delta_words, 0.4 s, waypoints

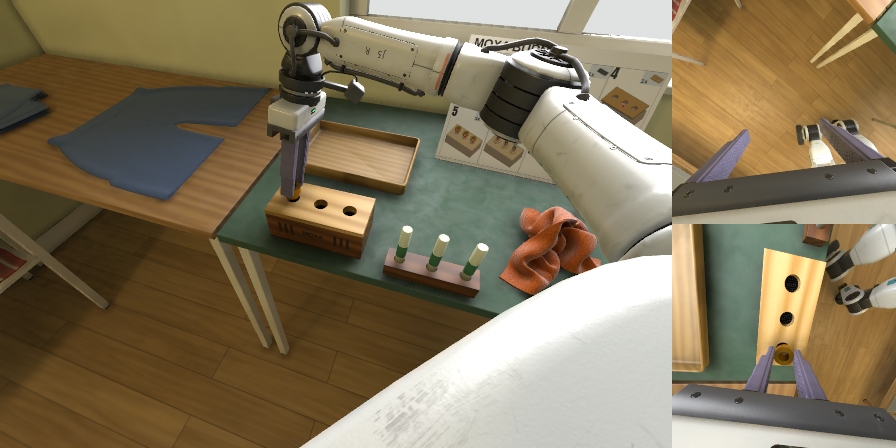R -85 376 443, -17 98 -12, -31 -17 -93, 34. L -425 276 56, 0 100 0, 86 0 50, 128. Base. Head -30 48. Camera 1289, 0 74 67, 100 0 0

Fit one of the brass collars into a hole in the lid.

R down 5 away 1 tipaway 0 close 10 L away 1 B500500500
